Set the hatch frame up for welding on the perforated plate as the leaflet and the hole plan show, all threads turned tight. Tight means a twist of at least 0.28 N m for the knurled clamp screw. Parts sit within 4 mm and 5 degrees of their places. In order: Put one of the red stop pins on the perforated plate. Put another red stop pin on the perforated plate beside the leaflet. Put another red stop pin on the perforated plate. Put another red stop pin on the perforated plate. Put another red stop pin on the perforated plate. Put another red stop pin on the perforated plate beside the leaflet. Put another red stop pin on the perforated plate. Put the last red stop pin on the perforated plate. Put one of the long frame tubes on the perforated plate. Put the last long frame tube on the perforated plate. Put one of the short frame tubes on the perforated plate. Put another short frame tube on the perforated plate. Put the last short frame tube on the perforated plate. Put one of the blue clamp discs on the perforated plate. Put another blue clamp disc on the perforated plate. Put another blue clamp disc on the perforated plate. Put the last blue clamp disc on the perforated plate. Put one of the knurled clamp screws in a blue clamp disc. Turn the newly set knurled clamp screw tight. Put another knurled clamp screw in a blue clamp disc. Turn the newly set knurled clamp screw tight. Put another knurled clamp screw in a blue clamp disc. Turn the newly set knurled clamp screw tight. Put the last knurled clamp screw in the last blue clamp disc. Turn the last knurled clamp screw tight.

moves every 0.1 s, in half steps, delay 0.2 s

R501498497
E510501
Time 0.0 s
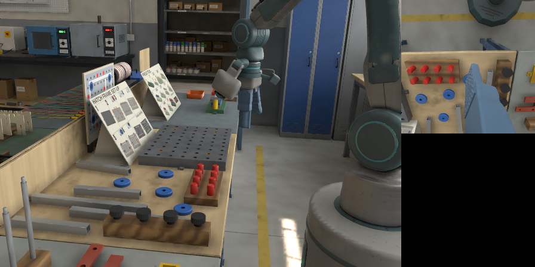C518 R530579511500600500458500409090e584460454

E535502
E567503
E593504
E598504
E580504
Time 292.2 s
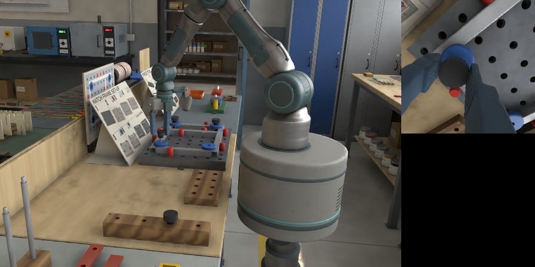C518 R462626624501600500588499548038e510487590

R503500484498586499500
R501500479500612500500
R498500479498626500500
R493500478498628500500
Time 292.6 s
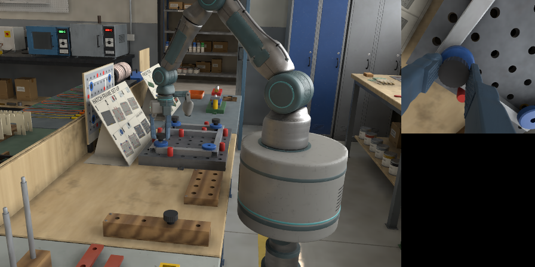C518 R463627622500600500600500507038e510487589

R489500482498628501500
R485500485498628501500
R483500489498628501500
R480500493499628502500
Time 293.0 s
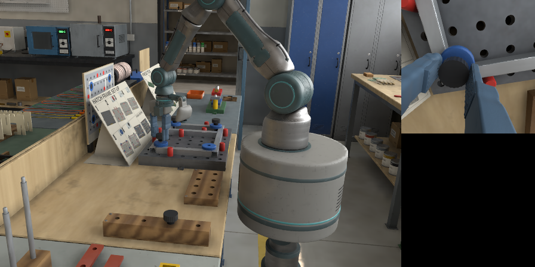C518 R461627618500600500569500427038e509487587

R479500497499630502500
R479500502499630504500
R482500506500628504500
R484500510500628502500
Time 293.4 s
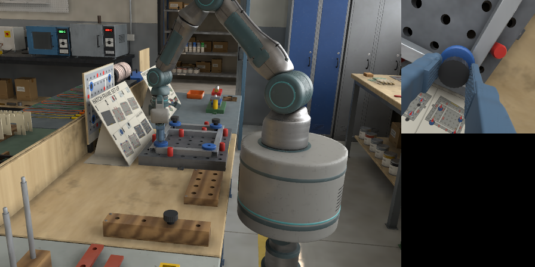C518 R457627617500600500487500401038e507488587

R487500513499628503500
R491500518500630503500
R495500519500630503500
R500500520501630503500
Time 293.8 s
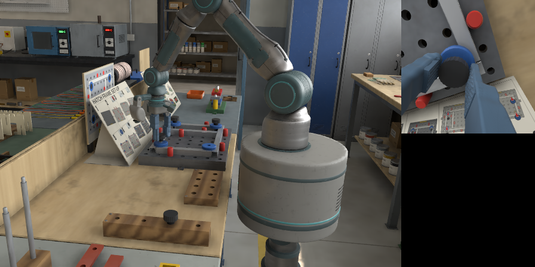C518 R454627620500600500415499447038e506490588

R504500519502628502500
R508500520502628502500
R512500518500628502500
R516500515501630502500
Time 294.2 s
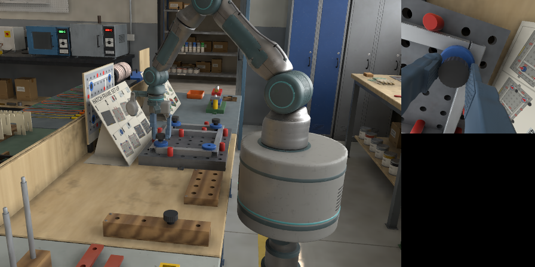C518 R453627624499600500406499533038e506491590

R519500511502630499500
R522500508501624498500
R519500502501604498500
R514500501500578498500
